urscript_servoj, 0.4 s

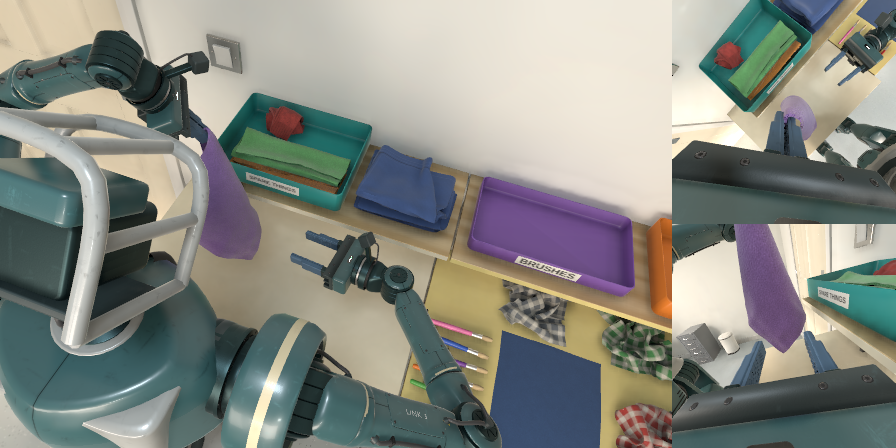R joints 20 59 -41 109 145 -45 -93, 398 -114 341, 13 99 -9, 99 -13 1, 55. L joints 102 36 -59 117 94 -101 20, 401 81 584, 41 -26 -88, -84 -49 -24, 3. Torso joints 499. Base. Camera -127 -306 1167, 59 14 -80, 33 -94 7
servoj([0.3568, 1.0235, -0.7225, 1.9048, 2.5281, -0.7819, -1.6238]) # right
rq_move(129) # right
servoj([1.7764, 0.6233, -1.0295, 2.0389, 1.6374, -1.7600, 0.3478]) # left
rq_move(248) # left
set_torso([0.499])
set_base([0.000, 0.000, 0.0000])

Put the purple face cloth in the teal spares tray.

servoj([0.3110, 1.0446, -0.7119, 1.9657, 2.5247, -0.7020, -1.6283]) # right
servoj([1.7819, 0.6136, -1.0365, 2.0353, 1.6346, -1.7599, 0.6107]) # left
